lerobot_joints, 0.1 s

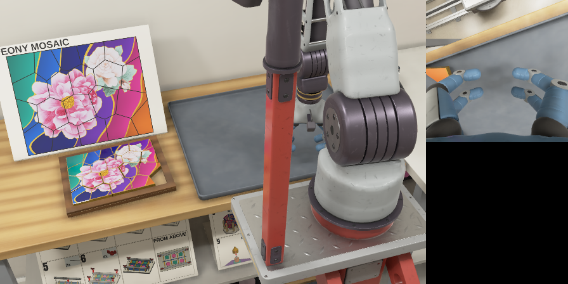R joints 7 36 144 -8 1 -73, 539 -41 51, 0 0 -100, 29 96 0, 48, tips 18 -32 131, 18 32 131, -18 32 131, -18 -32 131. Torso joints 516. Base. Camera -400 414 903, 76 -17 -63, -25 -97 -4
{"j1.pos": 7.2, "j2.pos": 35.6, "j3.pos": 144.1, "j4.pos": -7.7, "j5.pos": 0.5, "j6.pos": -72.8, "grip.pos": 38, "thumb_x.pos": 18.4, "thumb_y.pos": -32.4, "thumb_z.pos": 130.7, "index_x.pos": 18.4, "index_y.pos": 32.1, "index_z.pos": 130.8, "middle_x.pos": -18.4, "middle_y.pos": 32.0, "middle_z.pos": 130.6, "ring_x.pos": -18.4, "ring_y.pos": -32.4, "ring_z.pos": 131.0, "t1.pos": 516.3, "forward.pos": 0.0, "left.pos": 0.0, "turn_left.pos": 0.0}

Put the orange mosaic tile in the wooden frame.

{"j1.pos": 18.8, "j2.pos": 36.9, "j3.pos": 143.5, "j4.pos": -19.4, "j5.pos": -0.4, "j6.pos": -82.4, "grip.pos": 38, "thumb_x.pos": 18.4, "thumb_y.pos": -32.3, "thumb_z.pos": 130.7, "index_x.pos": 18.4, "index_y.pos": 31.8, "index_z.pos": 130.5, "middle_x.pos": -18.4, "middle_y.pos": 31.8, "middle_z.pos": 130.6, "ring_x.pos": -18.4, "ring_y.pos": -32.5, "ring_z.pos": 131.0, "t1.pos": 516.3, "forward.pos": 0.0, "left.pos": -0.1, "turn_left.pos": 0.0}
